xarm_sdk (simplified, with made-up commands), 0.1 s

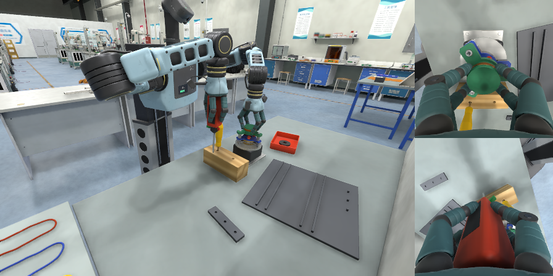R 369 -224 256, 0 1 -100, -65 76 1, 16, tips 19 -15 129, 19 17 130, -19 19 131, -19 -17 130. L 449 -8 154, 0 0 -100, 93 -37 0, 34, tips 19 24 130, 19 -26 131, -19 -26 131, -19 26 131. Base. Camera 610 -782 476, -39 81 -44, 90 44 2
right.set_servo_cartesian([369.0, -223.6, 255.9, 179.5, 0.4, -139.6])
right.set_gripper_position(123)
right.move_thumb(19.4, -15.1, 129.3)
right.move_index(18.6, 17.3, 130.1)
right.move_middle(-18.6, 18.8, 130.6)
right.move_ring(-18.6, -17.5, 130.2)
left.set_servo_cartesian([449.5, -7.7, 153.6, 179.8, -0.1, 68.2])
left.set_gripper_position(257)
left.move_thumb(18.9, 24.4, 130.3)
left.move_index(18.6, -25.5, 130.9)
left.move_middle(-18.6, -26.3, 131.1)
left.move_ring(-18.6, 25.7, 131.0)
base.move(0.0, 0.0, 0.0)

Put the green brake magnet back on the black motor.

right.set_servo_cartesian([368.7, -223.4, 257.2, 179.4, 0.5, -139.6])
right.set_gripper_position(11)
right.move_thumb(17.7, 11.1, 114.2)
right.move_index(19.6, -24.6, 101.1)
right.move_middle(-17.6, -24.3, 100.6)
right.move_ring(-17.6, 24.2, 100.5)
left.set_servo_cartesian([449.0, -7.4, 153.4, 179.8, -0.1, 68.2])
left.set_gripper_position(142)
left.move_thumb(17.7, 1.2, 121.3)
left.move_index(20.6, 11.3, 112.9)
left.move_middle(-16.6, 11.8, 113.0)
left.move_ring(-16.6, -12.2, 112.0)
